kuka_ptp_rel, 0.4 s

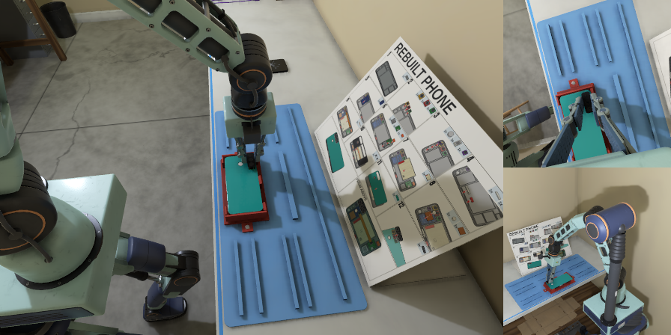R joints -34 17 -14 121 24 41 92, 401 202 55, 0 21 -98, 100 0 0, 18. Torso joints 306. Camera 369 -263 578, 4 63 -78, 99 -11 -3

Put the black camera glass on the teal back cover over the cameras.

PTP_REL {A1 0.14, A2 0.49, A3 0.19, A4 0.19, A5 0.41, A6 -0.61, A7 -0.41}
GRIP(15.0)
